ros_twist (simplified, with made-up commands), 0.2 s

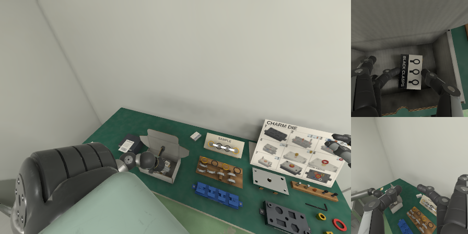R 526 -107 1391, 27 96 -7, 95 -28 -11, 32, tips 0 -26 145, 23 101 131, 0 24 146, -23 101 131. L 361 378 904, 42 9 -90, 17 -99 -2, 45, tips 0 34 144, 23 -78 145, 0 -28 146, -23 -79 145. Base. Camera 115 56 1655, 55 49 -67, 67 -75 0

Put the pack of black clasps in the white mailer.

right_twist: {linear: {x: 0.000, y: 0.000, z: 0.000}, angular: {x: 0.00, y: 0.00, z: 0.00}}
right_gripper: {position: 0.033}
right_thumb: {thumb_x: 0.000, thumb_y: 0.000, thumb_z: 0.000}
right_index: {index_x: 0.000, index_y: 0.000, index_z: 0.000}
right_middle: {middle_x: 0.000, middle_y: 0.000, middle_z: 0.000}
right_ring: {ring_x: 0.000, ring_y: 0.000, ring_z: 0.000}
left_twist: {linear: {x: -0.002, y: 0.002, z: -0.002}, angular: {x: 0.00, y: 0.00, z: 0.00}}
left_gripper: {position: 0.030}
left_thumb: {thumb_x: 0.000, thumb_y: 0.012, thumb_z: 0.002}
left_index: {index_x: 0.000, index_y: 0.000, index_z: 0.000}
left_middle: {middle_x: 0.000, middle_y: -0.018, middle_z: 0.008}
left_ring: {ring_x: 0.000, ring_y: 0.000, ring_z: 0.000}
cmd_vel: {linear: {x: 0.000, y: 0.000}, angular: {z: 0.00}}
